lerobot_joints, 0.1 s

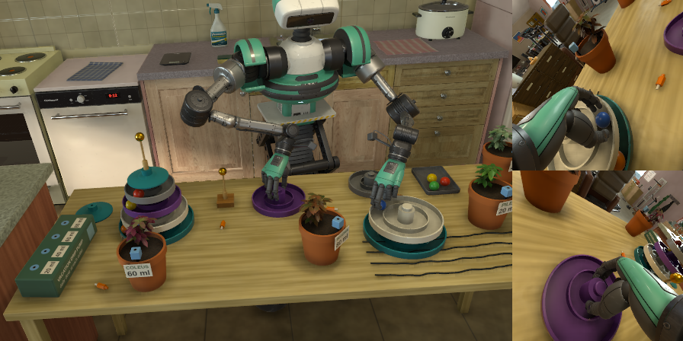R joints 83 53 -114 134 -146 100 -42, 351 -204 38, 1 -1 -100, 66 -75 1, 44, tips 15 16 124, 24 74 125, 7 75 126, -10 40 66, -21 40 59. L joints 49 25 -41 84 57 -68 -19, 571 68 84, 0 0 -100, -60 80 0, 44, tips 15 -17 124, 24 -76 125, 6 -77 125, -10 -42 60, -22 -40 54. Torso joints 265. Base. Camera 1609 -597 918, -83 21 -51, 27 96 -5
{"right_j1.pos": 82.7, "right_j2.pos": 53.2, "right_j3.pos": -113.6, "right_j4.pos": 133.6, "right_j5.pos": -146.2, "right_j6.pos": 99.9, "right_j7.pos": -42.4, "right_grip.pos": 46, "right_thumb_x.pos": 15.4, "right_thumb_y.pos": 15.6, "right_thumb_z.pos": 124.5, "right_index_x.pos": 24.3, "right_index_y.pos": 73.6, "right_index_z.pos": 125.3, "right_middle_x.pos": 6.6, "right_middle_y.pos": 75.1, "right_middle_z.pos": 125.7, "right_ring_x.pos": -9.7, "right_ring_y.pos": 40.1, "right_ring_z.pos": 65.8, "right_little_x.pos": -21.0, "right_little_y.pos": 39.6, "right_little_z.pos": 59.4, "left_j1.pos": 49.0, "left_j2.pos": 25.3, "left_j3.pos": -41.5, "left_j4.pos": 84.2, "left_j5.pos": 56.8, "left_j6.pos": -68.4, "left_j7.pos": -19.3, "left_grip.pos": 46, "left_thumb_x.pos": 15.2, "left_thumb_y.pos": -17.4, "left_thumb_z.pos": 124.5, "left_index_x.pos": 23.9, "left_index_y.pos": -75.9, "left_index_z.pos": 125.3, "left_middle_x.pos": 6.4, "left_middle_y.pos": -76.6, "left_middle_z.pos": 125.3, "left_ring_x.pos": -9.9, "left_ring_y.pos": -41.5, "left_ring_z.pos": 59.9, "left_little_x.pos": -21.9, "left_little_y.pos": -40.2, "left_little_z.pos": 54.3, "t1.pos": 265.2, "forward.pos": 0.0, "left.pos": 0.0, "turn_left.pos": 0.0}

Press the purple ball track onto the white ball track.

{"right_j1.pos": 82.7, "right_j2.pos": 53.3, "right_j3.pos": -113.6, "right_j4.pos": 133.6, "right_j5.pos": -146.2, "right_j6.pos": 99.8, "right_j7.pos": -42.4, "right_grip.pos": 29, "right_thumb_x.pos": 15.9, "right_thumb_y.pos": 31.5, "right_thumb_z.pos": 121.5, "right_index_x.pos": 22.8, "right_index_y.pos": 67.6, "right_index_z.pos": 124.3, "right_middle_x.pos": 6.1, "right_middle_y.pos": 68.2, "right_middle_z.pos": 123.7, "right_ring_x.pos": -9.7, "right_ring_y.pos": 40.1, "right_ring_z.pos": 64.8, "right_little_x.pos": -20.9, "right_little_y.pos": 39.6, "right_little_z.pos": 58.4, "left_j1.pos": 49.0, "left_j2.pos": 25.2, "left_j3.pos": -41.5, "left_j4.pos": 84.1, "left_j5.pos": 56.8, "left_j6.pos": -68.4, "left_j7.pos": -19.4, "left_grip.pos": 47, "left_thumb_x.pos": 15.3, "left_thumb_y.pos": -16.5, "left_thumb_z.pos": 124.4, "left_index_x.pos": 23.7, "left_index_y.pos": -76.4, "left_index_z.pos": 125.2, "left_middle_x.pos": 6.4, "left_middle_y.pos": -77.1, "left_middle_z.pos": 125.3, "left_ring_x.pos": -9.9, "left_ring_y.pos": -40.7, "left_ring_z.pos": 65.0, "left_little_x.pos": -21.3, "left_little_y.pos": -39.1, "left_little_z.pos": 58.0, "t1.pos": 265.2, "forward.pos": 0.1, "left.pos": 0.1, "turn_left.pos": 0.0}
